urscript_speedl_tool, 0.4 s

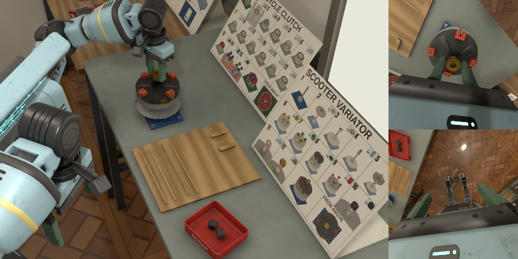R -214 743 542, 0 100 0, -34 0 -94, 110. L -112 956 1207, 0 100 0, -73 0 68, 38. Base. Camera 1946, 0 70 71, 100 0 0

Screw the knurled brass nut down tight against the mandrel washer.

speedl(in_tool([0.000, 0.000, 0.000, 0.00, 0.00, 0.00]), a=5) # right
rq_move(0) # right
speedl(in_tool([0.000, 0.001, 0.001, 0.00, 0.00, -2.00]), a=5) # left
rq_move(166) # left
set_base([0.000, 0.000, 0.000])
